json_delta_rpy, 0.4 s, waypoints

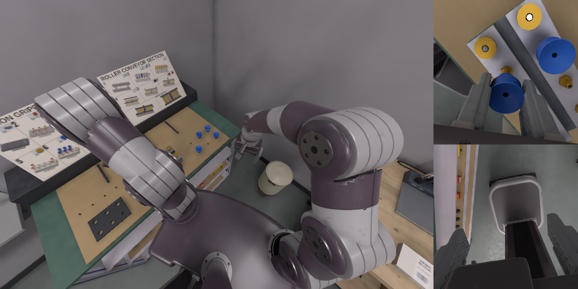R 348 36 1062, 0 0 -100, 0 -100 0, 94. L 122 438 1001, 0 -1 -100, 92 39 0, 35. Base. Camera 6 29 1632, 51 21 -83, 38 -92 0

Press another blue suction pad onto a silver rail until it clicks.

{"right": {"position": {"x": 0.1, "y": 0.1, "z": -0.1}}, "left": {"position": {"x": 1.0, "y": 0.7, "z": -19.6}, "grip": 0.26}, "base": {"forward": 0.2, "left": -0.1, "turn_left": 0.0}}
